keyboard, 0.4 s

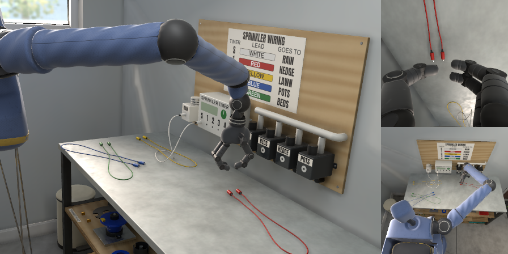R 192 589 1540, -2 100 8, -97 0 -25, 24, tips 0 -24 159, 15 22 160, -15 22 160. Base. Camera 1583, 2 27 96, 100 -6 0

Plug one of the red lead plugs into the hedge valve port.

> d6 f11 s6 x1
